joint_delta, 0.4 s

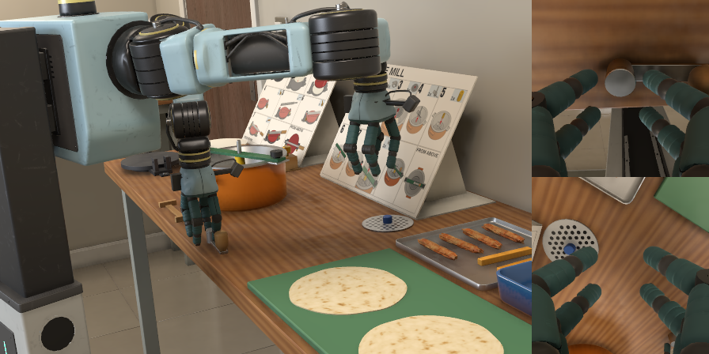R joints 98 67 -101 111 -88 85 30, 446 -289 146, 0 0 -100, -97 -24 0, 36, tips 19 -26 131, 19 26 131, -19 26 131, -19 -26 131. L joints 91 1 -117 119 -103 66 12, 228 -38 23, 0 0 -100, -34 -94 0, 36, tips 19 26 131, 19 -26 131, -19 -26 131, -19 26 131. Torso joints 769. Base. Camera -517 -1231 490, 59 77 -25, 78 -62 -8

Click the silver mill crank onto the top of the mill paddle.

R500500500500500500500499t500500500i500500500m500500500r500500500 L500501498502497499502489t500495500i500505500m500505500r500495500 B500500500
